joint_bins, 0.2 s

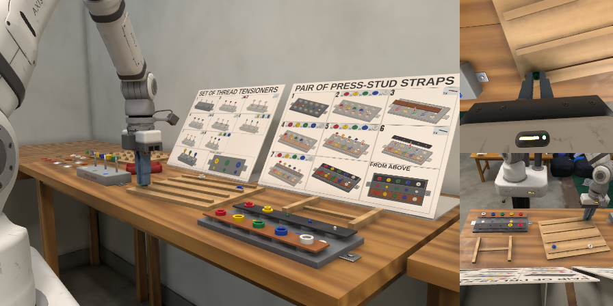R joints -45 35 97 0 48 42, 456 399 33, 0 0 -100, 6 -100 0, 11. Torso joints 400. Camera 65 -409 212, 63 77 -13, 77 -64 -2

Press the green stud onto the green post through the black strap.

128 128 128 128 128 128 0 128
